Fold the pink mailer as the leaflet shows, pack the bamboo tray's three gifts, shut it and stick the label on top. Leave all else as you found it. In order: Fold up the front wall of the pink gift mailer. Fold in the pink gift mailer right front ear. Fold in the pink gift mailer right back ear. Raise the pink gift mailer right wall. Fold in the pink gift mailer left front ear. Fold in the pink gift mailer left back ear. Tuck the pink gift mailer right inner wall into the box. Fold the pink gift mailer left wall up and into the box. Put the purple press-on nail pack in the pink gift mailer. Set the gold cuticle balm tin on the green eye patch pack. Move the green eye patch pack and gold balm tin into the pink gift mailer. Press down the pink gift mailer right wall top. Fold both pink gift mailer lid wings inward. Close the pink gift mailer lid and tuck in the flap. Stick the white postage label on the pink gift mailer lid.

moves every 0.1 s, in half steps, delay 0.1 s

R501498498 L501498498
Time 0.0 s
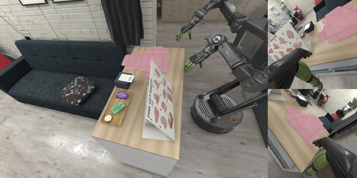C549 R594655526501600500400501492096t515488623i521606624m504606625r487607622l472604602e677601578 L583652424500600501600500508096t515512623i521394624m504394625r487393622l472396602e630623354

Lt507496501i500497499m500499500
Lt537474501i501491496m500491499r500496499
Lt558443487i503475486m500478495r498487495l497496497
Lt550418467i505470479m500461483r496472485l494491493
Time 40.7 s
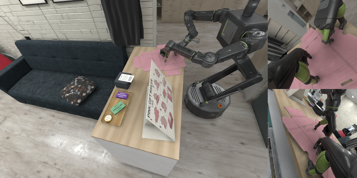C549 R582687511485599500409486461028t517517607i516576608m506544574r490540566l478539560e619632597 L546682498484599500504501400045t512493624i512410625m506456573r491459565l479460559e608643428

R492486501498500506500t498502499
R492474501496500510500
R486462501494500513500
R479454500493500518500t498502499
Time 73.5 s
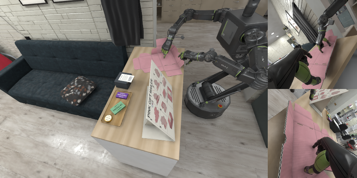C549 R552683513485599508451500413049t514502624i514588625m506544574r490540566l479539560e615626590 L576663460464586535562550440052t515498624i515408625m506456574r491459566l479461560e656641372

Rt503503501i503506500
Rt503503500i503506500 L493500505
Rt503503500i503507500 L492502506
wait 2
Ri502507499
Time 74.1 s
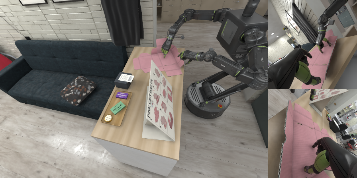C549 R552683513485599508451500413049t515503624i515589626m506544574r490540566l479539560e615626591 L576663461464586535562550440052t515498624i515408625m506456574r491459566l479461560e656642372

Lt500499500i500501500
Ri502507499 L499518504500498500500
Rt503504501 L502540510
L500552518500496500500
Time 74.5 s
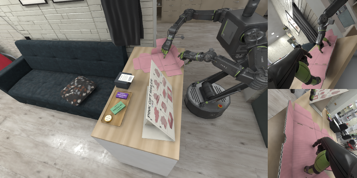C549 R552683513485599508451500413051t514502624i515592625m506544574r490540566l479539560e615626590 L576664461463586535562550440051t515498624i515409625m506456574r491459566l479461560e656643372

L494550529500494500500
L483530541500492500500
Ri501504500 L474506546500488500500
Rt504504501 L459490536498490499500
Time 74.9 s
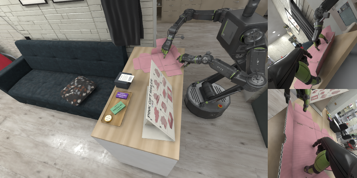C549 R552683513486599508451500413050t514502624i515592625m506544574r490540566l479539560e615626590 L575674467462586533565551443050t515498624i515409625m506456574r491459566l479461560e653651376

L443482520498494499500
Ri501503500 L437482517500504500500
L441486528500516500500
Ri501503500 L455488540499526502500t499497500
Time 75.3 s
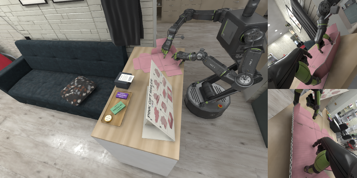C549 R552683513486599508451500413050t514502624i515592625m506544574r490540566l479539560e615626590 L565671473462587532567550445052t515499624i515409625m506456574r491459566l479461560e642655384

Rt504505500i501503500 L472492550497534500500
L487494552496536499500
L499496550494536498500t500497501
Ri501502500 L509498545490536496500t500497501
